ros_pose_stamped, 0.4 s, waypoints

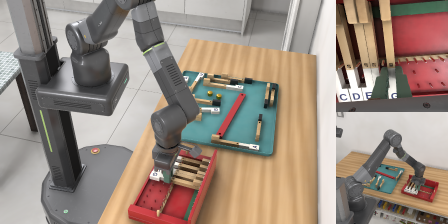R 443 -400 47, 0 0 -100, -14 -99 0, 11. Base. Camera 610 -1197 965, -16 76 -63, 98 20 -1
pose: {position: {x: 0.4427, y: -0.4003, z: 0.0465}, orientation: {x: -0.998, y: 0.070, z: -0.002, w: 0.002}}
gripper: {position: 0.0111}
base: {forward: 0.0000, left: 0.0000, turn_left: 0.000}

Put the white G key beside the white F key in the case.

pose: {position: {x: 0.4424, y: -0.3999, z: 0.0410}, orientation: {x: -0.998, y: 0.070, z: -0.002, w: 0.002}}
gripper: {position: 0.0001}
base: {forward: 0.0000, left: -0.0002, turn_left: 0.000}
